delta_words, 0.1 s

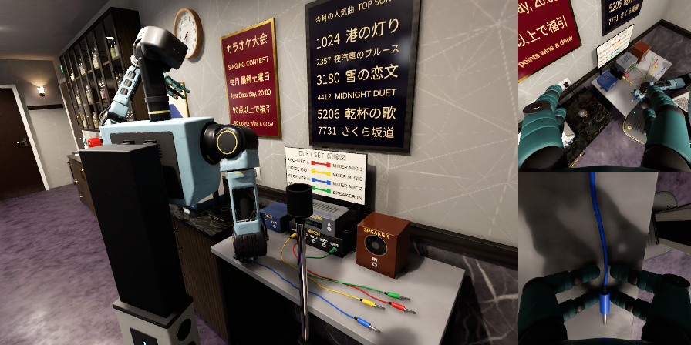R -94 659 946, 0 100 0, -71 0 -70, 10, tips 19 -13 109, 19 14 109, -19 14 109, -19 -14 109. L -358 -45 1263, 75 66 1, 1 0 -100, 112, tips 19 66 131, 19 -66 131, -19 -66 131, -19 66 131. Base. Camera 651, -2 28 96, 100 8 0

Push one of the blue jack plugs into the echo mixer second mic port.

R down 2 near 1 tipaway 0 close 8t500505500i500495501m500500500r500501501 L right 0 B500500500
